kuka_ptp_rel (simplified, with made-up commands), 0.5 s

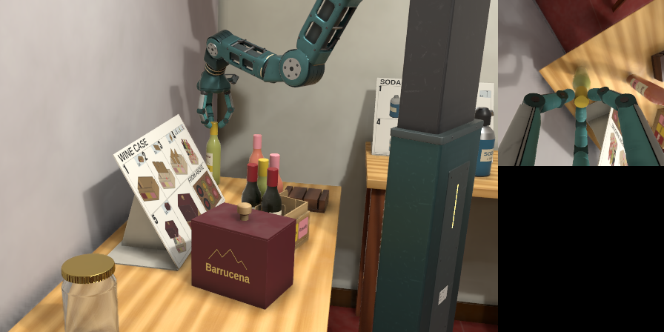R joints -2 21 85 -21 -71 -148, 559 -23 188, 0 0 -100, -87 49 0, 23, tips 0 -20 151, 18 11 152, -16 9 151. Torso joints 812. Base. Camera -564 1162 537, 61 -74 -28, -76 -64 2

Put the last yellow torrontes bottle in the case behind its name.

PTP_REL {A1 -0.16, A2 0.14, A3 -0.22, A4 -0.68, A5 -0.31, A6 1.12}
GRIP(37.4)
SET_thumb({thumb_x 0.0, thumb_y -5.9, thumb_z 0.1})
SET_index({index_x 4.3, index_y 2.2, index_z 0.5})
SET_middle({middle_x -6.6, middle_y 4.2, middle_z 1.6})
